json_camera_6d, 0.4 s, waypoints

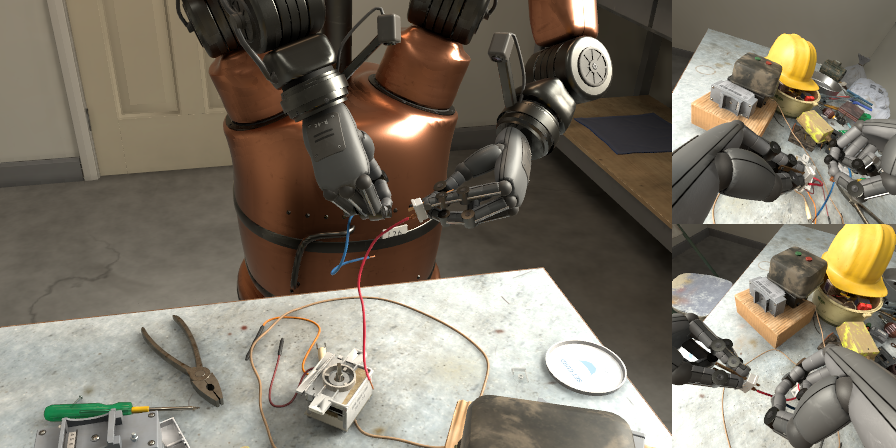R 51 -18 690, 52 56 65, -2 77 -64, 0, tips 14 32 90, 16 43 92, 5 37 53, -8 37 47. L 99 -19 689, -91 41 11, -23 -69 69, 0, tips 13 -33 105, 20 -42 105, 5 -42 104, -8 -36 48. Camera 519, 0 -86 -51
{"right": {"position": [0.051, -0.018, 0.690], "rotation": [0.856, -0.317, -0.408, -0.022, 0.766, -0.642], "gripper": 0.000, "thumb": [0.014, 0.032, 0.090], "index": [0.016, 0.043, 0.092], "middle": [0.005, 0.037, 0.053], "ring": [-0.008, 0.037, 0.047]}, "left": {"position": [0.099, -0.019, 0.689], "rotation": [-0.357, -0.597, -0.718, -0.227, -0.690, 0.687], "gripper": 0.000, "thumb": [0.013, -0.033, 0.105], "index": [0.020, -0.042, 0.105], "middle": [0.005, -0.042, 0.104], "ring": [-0.008, -0.036, 0.048]}}

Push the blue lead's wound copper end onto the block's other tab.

{"right": {"position": [0.053, -0.063, 0.696], "rotation": [0.751, -0.540, -0.380, 0.148, 0.698, -0.701], "gripper": 0.000, "thumb": [0.016, 0.036, 0.088], "index": [0.017, 0.038, 0.089], "middle": [0.005, 0.037, 0.054], "ring": [-0.008, 0.037, 0.047]}, "left": {"position": [0.099, -0.019, 0.689], "rotation": [-0.358, -0.597, -0.718, -0.228, -0.690, 0.687], "gripper": 0.000, "thumb": [0.014, -0.040, 0.103], "index": [0.020, -0.041, 0.105], "middle": [0.005, -0.039, 0.103], "ring": [-0.008, -0.036, 0.048]}}
